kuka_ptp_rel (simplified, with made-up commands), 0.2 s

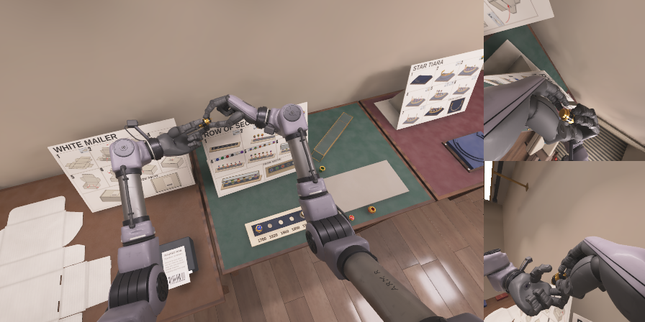R joints 35 4 79 84 -63 -22, 658 -57 376, 4 92 -40, 76 23 61, 12, tips 14 34 124, 22 61 125, 5 59 125, -12 44 55, -28 41 51. L joints 38 -7 71 68 -76 87, 658 -31 367, 0 -92 39, -46 34 82, 40, tips 15 -20 125, 23 -75 125, 5 -74 125, -11 -40 66, -27 -38 59. Torso joints 581. Base. Head -17 60. Camera 223 -20 877, 47 -15 -87, -30 -96 0

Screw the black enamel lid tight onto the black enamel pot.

R: PTP_REL {A1 5.47, A2 1.43, A3 -12.06, A4 11.66, A5 -7.29, A6 -21.57}
R: GRIP(0.0)
L: PTP_REL {A1 4.70, A2 0.97, A3 -6.83, A4 2.04, A5 -6.33, A6 6.62}
L: GRIP(39.5)
